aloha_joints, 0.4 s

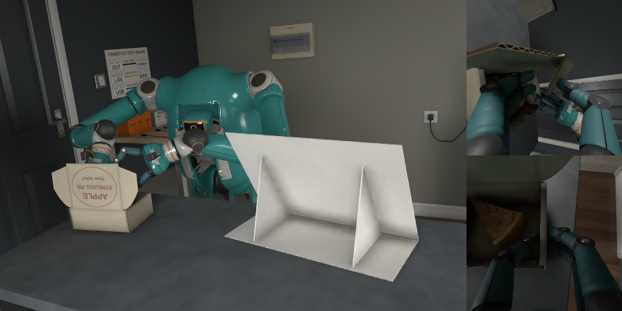R joints 54 55 -41 116 39 -81 146, 550 -195 54, 61 5 -79, 8 -100 0, 7, tips 0 -13 146, 12 11 147, -12 10 146. L joints 57 30 -29 92 -106 43 -44, 598 -46 153, 44 -85 -30, -20 -41 89, 33, tips 0 28 144, 12 -23 145, -12 -20 144. Torso joints 468. Base. Camera 1510 636 471, -91 -34 -26, -32 94 -9
[0.994, 0.524, -0.513, 1.597, -1.858, 0.754, -0.769, 0.26, 0.000, 0.028, 0.144, 0.012, -0.023, 0.145, -0.012, -0.020, 0.144, 0.951, 0.953, -0.712, 2.029, 0.679, -1.418, 2.555, 0.05, 0.000, -0.013, 0.146, 0.012, 0.011, 0.147, -0.012, 0.010, 0.146, 0.468, 0.000, 0.000, 0.000]

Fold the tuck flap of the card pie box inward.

[0.994, 0.526, -0.514, 1.593, -1.860, 0.758, -0.765, 0.39, 0.000, 0.036, 0.146, 0.012, -0.031, 0.147, -0.012, -0.032, 0.147, 0.951, 0.955, -0.710, 2.029, 0.682, -1.416, 2.552, 0.20, 0.000, -0.022, 0.145, 0.012, 0.021, 0.146, -0.012, 0.020, 0.146, 0.468, 0.000, 0.000, 0.000]
